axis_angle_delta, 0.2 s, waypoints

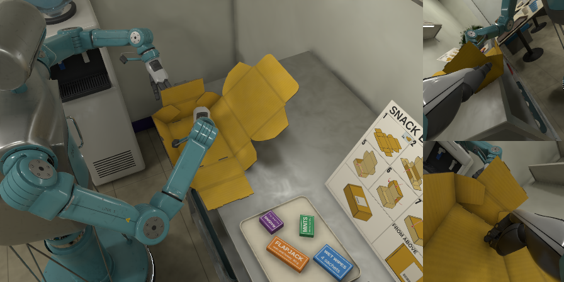R 548 27 865, 12 34 -93, 28 89 36, 0, tips 12 48 119, 25 46 124, 3 52 125. L 463 216 878, 4 -16 -99, -25 95 -17, 30, tips 55 -104 75, 27 -143 97, 3 -155 101. Base. Camera 357 -879 1788, 16 66 -73, 94 -32 -8

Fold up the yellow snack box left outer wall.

right position: -0.3 -0.1 -1.1; rotation: -0.76 0.61 0.23 1.6; thumb: 0.4 2.1 -1.0; index: -0.4 -1.3 -0.7; middle: 0.1 -1.0 -0.5
left position: -7.0 2.7 -3.2; rotation: -0.60 -0.19 0.78 8.2; gripper: 3.1; thumb: 0.0 0.0 0.0; index: -0.1 -0.1 0.0; middle: 0.1 -0.1 -0.2
base: 0.0 0.0 0.0
